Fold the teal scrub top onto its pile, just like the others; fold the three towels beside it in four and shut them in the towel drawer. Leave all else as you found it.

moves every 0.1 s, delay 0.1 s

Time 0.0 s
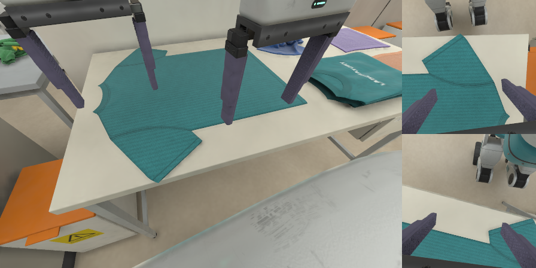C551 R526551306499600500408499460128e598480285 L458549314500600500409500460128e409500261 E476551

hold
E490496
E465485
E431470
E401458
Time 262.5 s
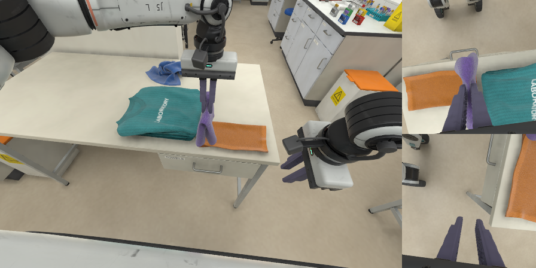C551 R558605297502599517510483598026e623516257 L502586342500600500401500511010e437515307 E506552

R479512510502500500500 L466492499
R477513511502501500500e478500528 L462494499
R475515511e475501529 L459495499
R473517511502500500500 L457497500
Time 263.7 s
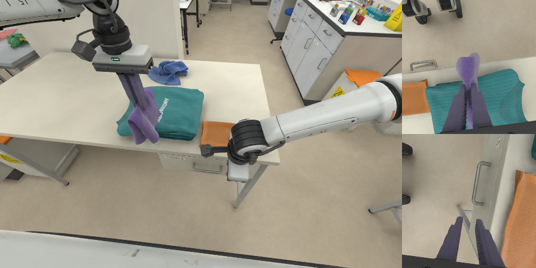C551 R523630313503598522511478597026e588527291 L451583341500600500401500511010e395514293 E506552

R474524511 L477502500
R476522510 L484501500
R478520509 L491501500
R482517508 L496501500
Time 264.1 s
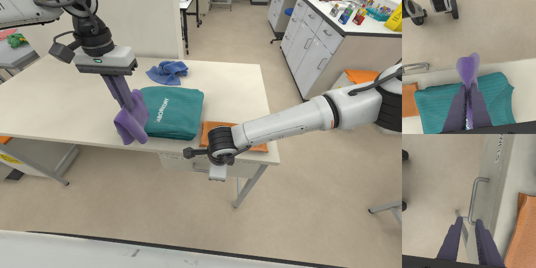C551 R511640317503598522511478597026e576536296 L442584341500600500401500511010e388516289 E506552

R485514506
R490510504
R494506503
R497503501
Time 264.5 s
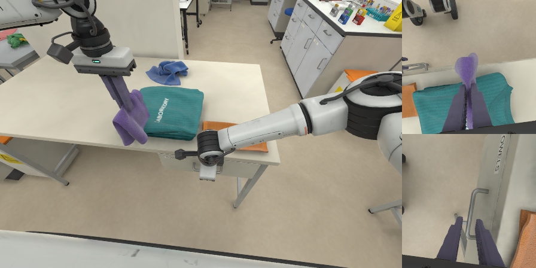C551 R506646320503597522511478597026e569542297 L441584341500600500401500511010e388516289 E506552

hold
hold
hold
hold
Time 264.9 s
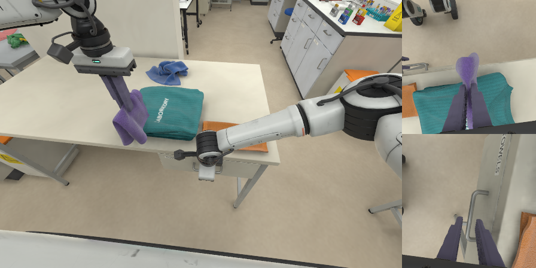C551 R505646320503597522511478597026e568543297 L441584341500600500401500511010e388516289 E506552

hold
hold
hold
hold
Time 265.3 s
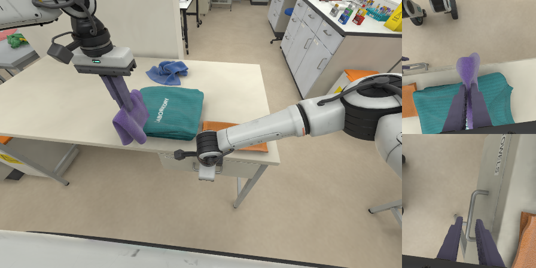C551 R505646320502597522511477597026e568543297 L441584341500600500401500511010e388516289 E506552

hold
hold
hold
hold
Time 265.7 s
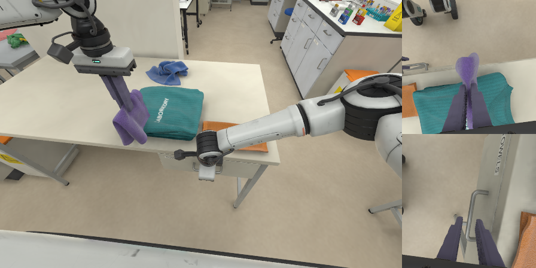C551 R505646320502597522511477597026e568543297 L441584341500600500401500511010e388516289 E506552

hold
hold
hold
hold
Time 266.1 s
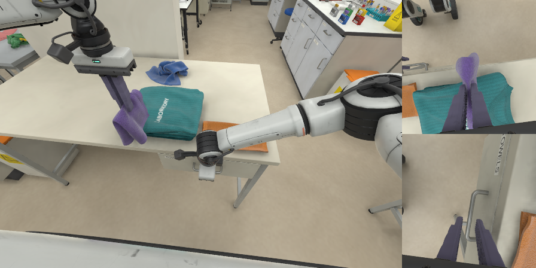C551 R505646320502597522511477597026e568543297 L441584341500600500401500511010e388516289 E506552

R500502501
R500504501
R500508502
R500511503
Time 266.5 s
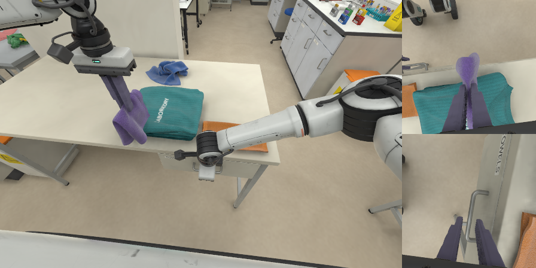C551 R505648320502597522511478597026e568543297 L441584341500600500401500511010e388516289 E506552

R500514503
R501516503
R501516503
R500515503
